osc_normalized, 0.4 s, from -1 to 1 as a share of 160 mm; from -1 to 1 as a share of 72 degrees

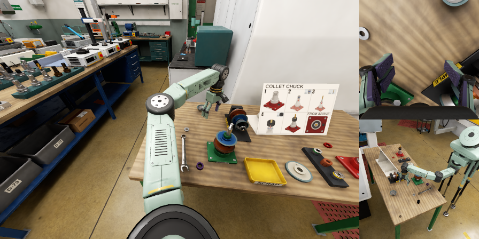R 797 -270 99, -1 0 -100, 49 -87 -1, 95. Base. Head -7 41. Camera 240 -10 556, 75 -9 -66, -12 -99 0

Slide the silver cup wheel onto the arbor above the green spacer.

[0.022, 0.001, -0.036, 0.000, 0.000, 0.000, -0.58, 0.000, 0.000, 0.000, 0.000, 0.000]
